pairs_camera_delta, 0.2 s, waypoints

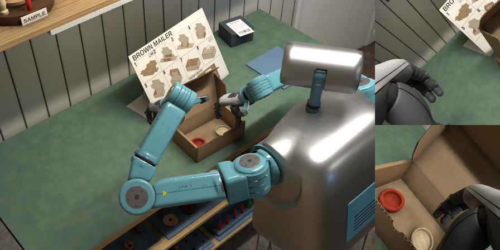R 143 -18 1900, 0 72 70, -76 -45 47, 65, tips 15 7 125, 22 86 126, 4 87 126. L -74 9 1612, 1 72 69, 66 52 -55, 50, tips 15 -15 125, 21 -79 126, 4 -79 125. Base. Camera 2197, -1 -72 -69

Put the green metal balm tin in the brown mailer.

R: position x=+1 y=+1 z=+0 rotation rx=-0.1 ry=+0.3 rz=-0.2 grip=+1 thumb thumb_x=+0 thumb_y=+0 thumb_z=+0 index index_x=+0 index_y=-1 index_z=+0 middle middle_x=+0 middle_y=+0 middle_z=+0 | L: position x=+0 y=+0 z=+1 grip=+1 thumb thumb_x=+0 thumb_y=+0 thumb_z=+0 index index_x=+0 index_y=+0 index_z=+0 middle middle_x=+0 middle_y=+0 middle_z=+0 | base forward=+0 left=+0 turn_left=+0.0
